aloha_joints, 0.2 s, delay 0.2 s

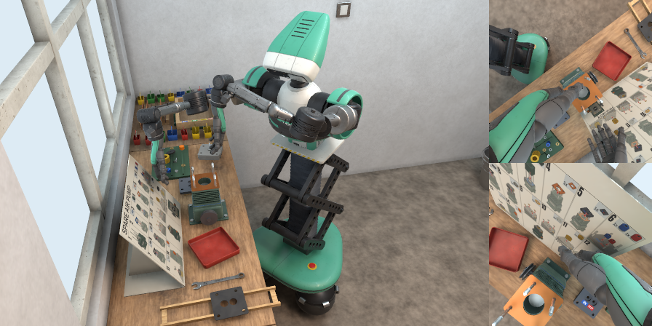R joints 95 28 -63 55 85 -104 64, 601 -156 206, -50 53 -68, 63 -32 -71, 11, tips 69 88 86, 29 109 120, 5 117 126, -18 110 121, -41 93 105. L joints 114 6 -77 86 -94 98 42, 506 -110 304, 71 -43 -56, 38 -43 82, 10, tips 69 -88 87, 29 -109 119, 6 -116 127, -18 -109 121, -42 -93 105. Torso joints 221. Base. Camera 1342 870 1057, -61 -56 -56, -66 75 -4
[1.994, 0.113, -1.342, 1.502, -1.642, 1.705, 0.726, 0.10, 0.069, -0.088, 0.087, 0.029, -0.109, 0.119, 0.006, -0.116, 0.127, -0.018, -0.109, 0.121, -0.042, -0.093, 0.105, 1.661, 0.490, -1.096, 0.961, 1.487, -1.818, 1.110, 0.11, 0.069, 0.088, 0.086, 0.029, 0.109, 0.120, 0.005, 0.117, 0.126, -0.018, 0.110, 0.121, -0.041, 0.093, 0.105, 0.221, 0.000, 0.000, 0.000]

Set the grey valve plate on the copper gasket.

[1.879, 0.019, -1.427, 1.527, -1.706, 1.572, 0.844, 0.10, 0.068, -0.087, 0.087, 0.029, -0.109, 0.120, 0.006, -0.117, 0.127, -0.018, -0.109, 0.122, -0.042, -0.093, 0.105, 1.548, 0.665, -1.092, 1.150, 1.506, -1.855, 1.117, 0.11, 0.069, 0.088, 0.087, 0.029, 0.109, 0.120, 0.005, 0.117, 0.126, -0.018, 0.110, 0.121, -0.041, 0.092, 0.105, 0.220, 0.000, 0.000, 0.000]
